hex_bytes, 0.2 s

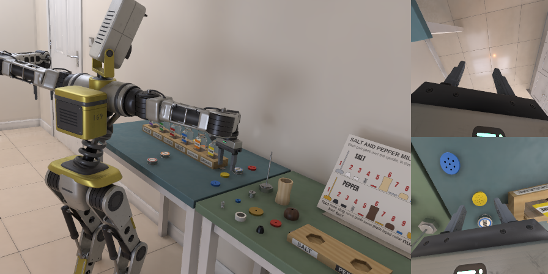R 146 592 1433, 0 100 -1, -65 0 76, 64. L -797 481 1859, 0 100 0, -96 0 -30, 63. Base. Camera 644, 3 32 95, 100 -10 0

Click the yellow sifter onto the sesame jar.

8008008238008008006A58008008008008008006C8800800800
